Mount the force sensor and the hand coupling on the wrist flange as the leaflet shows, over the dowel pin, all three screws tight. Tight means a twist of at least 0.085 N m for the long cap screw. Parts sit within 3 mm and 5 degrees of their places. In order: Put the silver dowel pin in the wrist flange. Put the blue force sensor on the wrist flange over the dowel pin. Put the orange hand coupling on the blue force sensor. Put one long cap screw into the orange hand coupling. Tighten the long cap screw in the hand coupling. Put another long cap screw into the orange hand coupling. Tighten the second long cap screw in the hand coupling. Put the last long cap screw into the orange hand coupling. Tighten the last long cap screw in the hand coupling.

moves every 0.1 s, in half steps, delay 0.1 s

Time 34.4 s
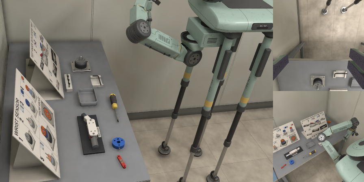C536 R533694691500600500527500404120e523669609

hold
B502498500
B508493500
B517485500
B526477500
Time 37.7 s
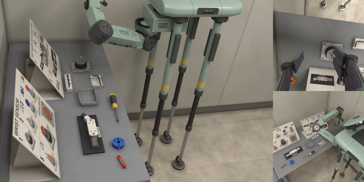C536 R458707691501600500539500408062e478675610

R461538410499486502460e568510443
R461538410500484500500e560518451
R460538410498484499500e557514458
R458540409498486499500e559504465
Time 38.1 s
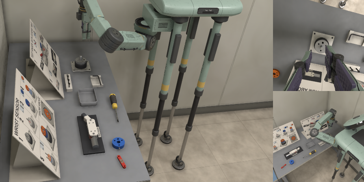C536 R450715672501600501548500413025e491678598

R459538411499488502500e553510470
R460538410499488502500
R460540410499488502500
R461542412497490501500e538504483
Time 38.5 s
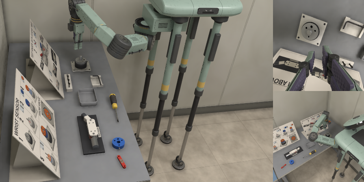C536 R442723654501600501556500417017e502682591

R463552419497492501500e534500487
R467562429e522516486
R476572453500498500500e509536486
R488574475
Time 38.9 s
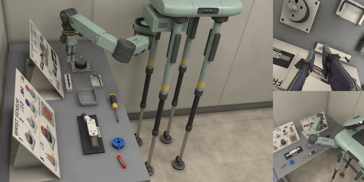C536 R434734638501600500560500420017e508685588

R494562492
R498544499
R499524502499500502500
hold
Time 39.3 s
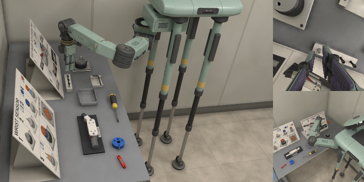C536 R433746636501600500560500420017e508692586

hold
R500500500
R500504500
R503518499
R504532499
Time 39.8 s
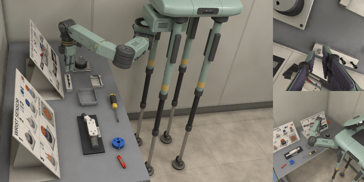C536 R433747636500600500560500420017e508692586

R504542499
R502538501
R500524500
R500508500
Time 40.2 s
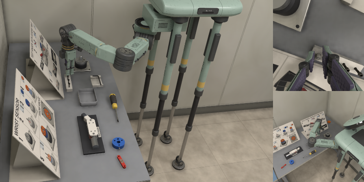C536 R434754636500600500560500420017e509696585

hold
hold
R500500500500500500483
hold
hold
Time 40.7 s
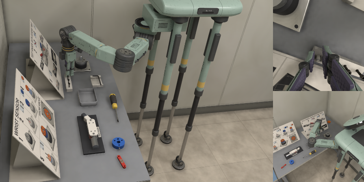C536 R434755636500600500560500420017e509696585

hold
hold
hold
hold
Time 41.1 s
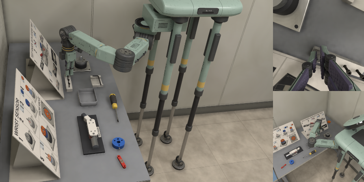C536 R434755636500600500560500420007e509696585

hold
hold
hold
R500480500
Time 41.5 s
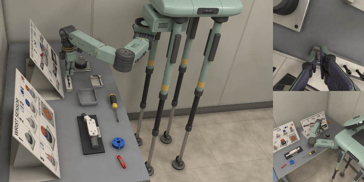C536 R434755636500600500560500420007e509696585

R500460500
R501438503500498500500
R505428510500496500500
R516426533500492500500
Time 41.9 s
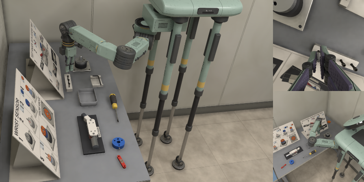C536 R434746636500600500561500421006e509693585

R530434559500490500500
R540456580500488500500
R547480590501486498500
R548498593501486498500
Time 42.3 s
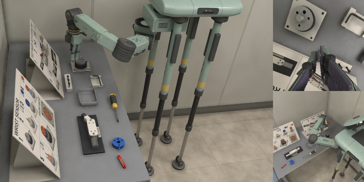C536 R441734649499600499567500425007e508684588

R547504595501488498500
R542512585501490498500
R537520570503494499500
R523530544
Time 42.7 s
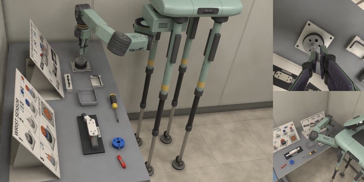C536 R450736667500600499573499431007e502679592

R510534520502498501500
R502524505
hold
hold
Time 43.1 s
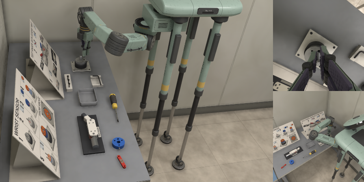C536 R452741671500600500573500432007e499680594

hold
R500502500
R503506499
R504510499
R503512499
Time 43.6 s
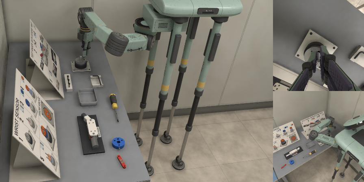C536 R453742671500600500573500432007e499680593

R500512500
R500510500
R500510500
R500510500
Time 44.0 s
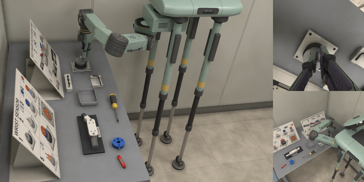C536 R453744671500600500573500432007e499681593

R500512500
R500510500
R500510500
R500506500
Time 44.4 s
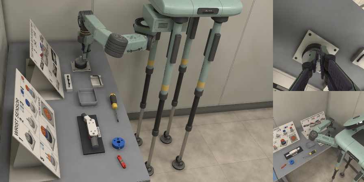C536 R453746671500600500573500432007e498682593

hold
hold
R500500500
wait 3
R500502500500500500540
R500502500500500500540
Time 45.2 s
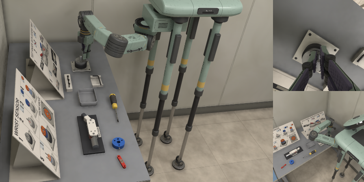C536 R453746671500600500573500432006e498682593

R502504501500500500540
R502502501500502500540
R500500500500502500540
R500500500500500500540
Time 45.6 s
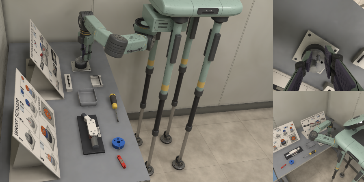C536 R453747671500600500573500431032e498682593

R500500500500500500540
R500500500500500500533
hold
hold
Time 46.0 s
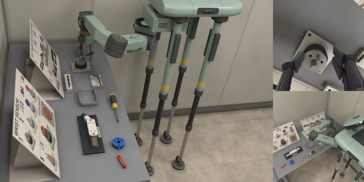C536 R453747671500600500573500431068e498682593

hold
hold
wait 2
R501494498
R501478498
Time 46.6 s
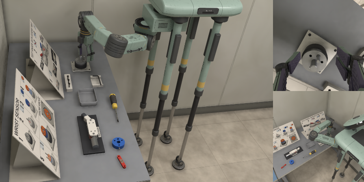C536 R453747671500600500573500431079e498682593

R503462492
R510454472
R518454447
R530468421
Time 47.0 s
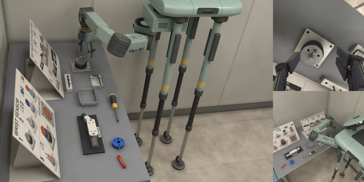C536 R454739667500600500573500431079e502680592

R536486404500498500500
R538498397501494498500
R538500397499494497500
R538500397498492499500
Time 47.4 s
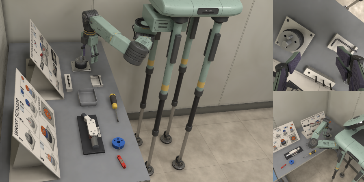C536 R461736648500600501575501433079e522685584

R538500397498490499500
R539502395498488499500e604516500
R538502397498490499500e605488514
R539500395498488499500e597486519
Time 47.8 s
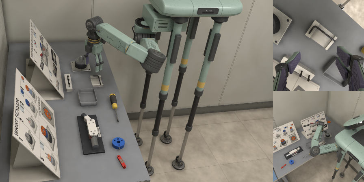C536 R469736626500600500579500439079e544691582

R538498397500488500500e585506517
R539500395500486500500e579494523
R539502395498486499500e573480528
R538500397498486499500e555488524
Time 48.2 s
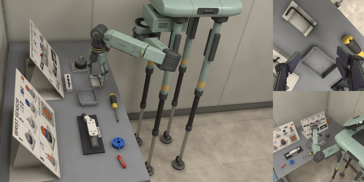C536 R477736605499600501584501446079e563690586

R536500398498486499500e543502517
R536500396498486499500e534512512
R539500395498486499500e530512511
R538500399498486499500
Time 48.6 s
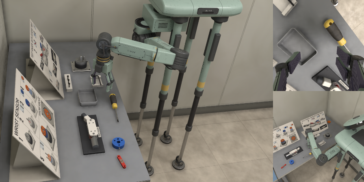C536 R485736583500600500589501454079e573690590

R538500399498486499500
R539500395498486499500
R539500395498486499500
R536500396498486499500
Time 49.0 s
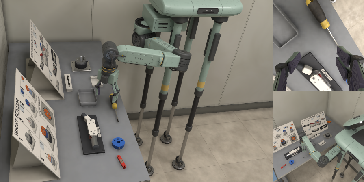C536 R493736562500600501593500463079e577692591

R536500398498488499500
R536500396498488499500
R536500396498488499500
R536500396498490499500
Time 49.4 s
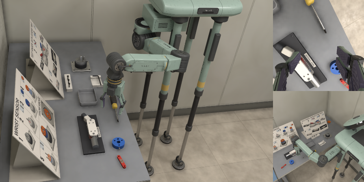C536 R501736541500600501596500472079e575693590

R536504396498492499500
R535518400498492499500
R529534411
R518556436
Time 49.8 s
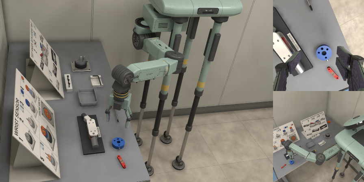C536 R509738520500600501597500478079e568693587

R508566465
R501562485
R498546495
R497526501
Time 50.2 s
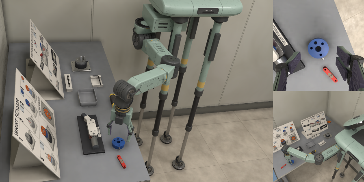C536 R511750513500600501598500478079e564699585

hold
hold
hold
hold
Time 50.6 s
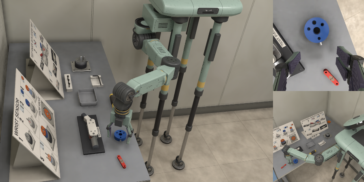C536 R511752513500600500598500478079e565701585

R499498502
R500488511499498502500
R504480525
R509482548500498500500
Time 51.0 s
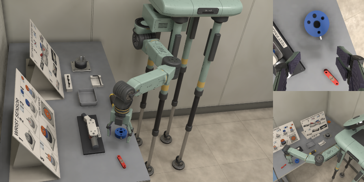C536 R511751515500600500598500479079e566700585

R510496563500498500500
R509512554500498500500
R505522534
R503518516
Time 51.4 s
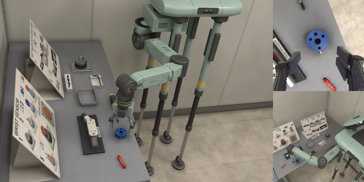C536 R513751525500600499598500480079e576700589

hold
hold
hold
R500506513
R501514522500498500500
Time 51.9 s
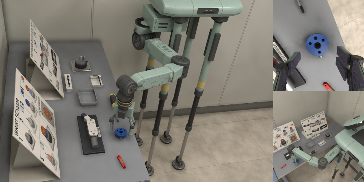C536 R513752527500600500598500480079e577701590

R501526522
R502534513
R500536506
R499530502
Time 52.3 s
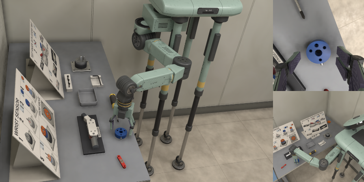C536 R513757530500600499598500481079e580703591

R499516502
R500506500
hold
R500500500
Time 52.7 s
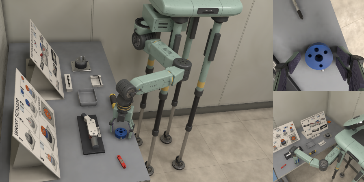C536 R513761531500600500598500481079e581705591

R500500500500500500471
hold
hold
hold
